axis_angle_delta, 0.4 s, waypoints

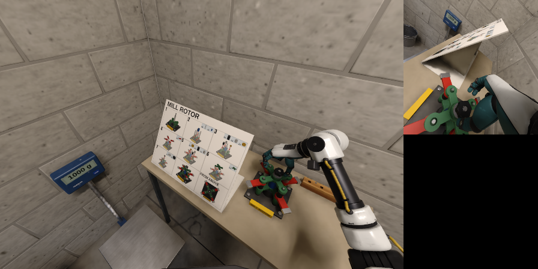R 468 -325 167, 0 0 -100, 63 77 0, 61, tips 19 5 124, 23 82 126, 7 81 125, -10 40 66, -21 39 59. Base. Camera 78 -12 696, 76 -3 -65, -4 -100 -1

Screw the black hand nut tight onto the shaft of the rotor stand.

position: -1.4 1.8 0.0; rotation: 0.01 0.02 1.00 6.3; gripper: 4.8; thumb: 0.8 1.3 0.0; index: 0.0 0.0 0.0; ring: 0.0 0.0 0.0; little: -0.1 0.0 0.0
base: 0.0 0.0 0.0
